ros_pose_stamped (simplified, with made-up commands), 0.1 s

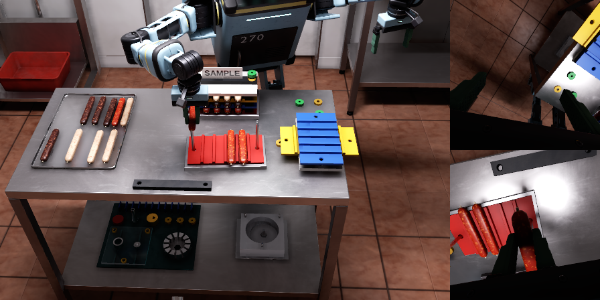R 550 -366 196, -1 -1 -100, -22 -97 1, 23. L 453 343 291, 1 0 -100, 7 -100 0, 110. Base. Camera 1788 -500 1228, -71 14 -69, 22 98 -3
right_pose: {position: {x: 0.5504, y: -0.3655, z: 0.1961}, orientation: {x: 0.994, y: -0.112, z: -0.004, w: 0.005}}
right_gripper: {position: 0.0229}
left_pose: {position: {x: 0.4526, y: 0.3428, z: 0.2914}, orientation: {x: 0.999, y: 0.036, z: 0.003, w: 0.000}}
left_gripper: {position: 0.1100}
base: {forward: 0.0000, left: 0.0000, turn_left: 0.000}

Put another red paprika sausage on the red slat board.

right_pose: {position: {x: 0.5645, y: -0.3255, z: 0.1531}, orientation: {x: 0.994, y: -0.111, z: -0.005, w: 0.003}}
right_gripper: {position: 0.0207}
left_pose: {position: {x: 0.4523, y: 0.3423, z: 0.2916}, orientation: {x: 0.999, y: 0.036, z: 0.003, w: 0.000}}
base: {forward: 0.0001, left: 0.0000, turn_left: 0.000}
